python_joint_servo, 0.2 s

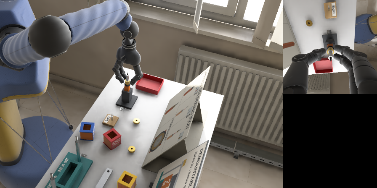R joints -28 133 43 131 -68 31 21, 560 -305 143, 0 -1 -100, -78 62 -1, 24, tips 0 -24 177, 15 22 178, -15 23 178. Torso joints 493. Camera 409 -1487 1182, 13 71 -69, 99 -13 5
arm.servo_j([-0.495, 2.327, 0.747, 2.281, -1.191, 0.533, 0.374])
arm.gripper.move(0.024)
arm.move_thumb(0.000, -0.024, 0.177)
arm.move_index(0.015, 0.022, 0.178)
arm.move_middle(-0.015, 0.023, 0.178)
torso.move(0.493)

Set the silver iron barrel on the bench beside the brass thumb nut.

arm.servo_j([-0.502, 2.320, 0.761, 2.277, -1.206, 0.540, 0.787])
arm.move_index(0.015, 0.023, 0.178)
arm.move_middle(-0.015, 0.024, 0.178)
torso.move(0.490)
